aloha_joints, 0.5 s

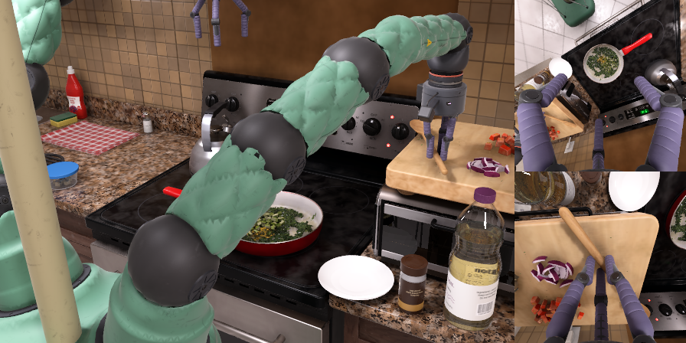R joints 7 48 4 42 -20 83 -34, 687 -340 291, 0 0 -100, -48 88 0, 18. L joints -22 30 -2 61 -19 98 20, 556 104 513, 0 0 -100, 0 100 0, 102. Torso joints 372. Camera -412 -611 758, 76 50 -42, 53 -84 -4
[-0.383, 0.522, -0.031, 1.067, -0.328, 1.710, 0.357, 1.00, 0.130, 0.835, 0.072, 0.739, -0.354, 1.455, -0.593, 0.18, 0.372]

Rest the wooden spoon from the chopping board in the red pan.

[-0.382, 0.522, -0.031, 1.067, -0.328, 1.710, 0.357, 1.00, 0.113, 0.807, 0.064, 0.749, -0.353, 1.485, -0.586, 0.08, 0.372]
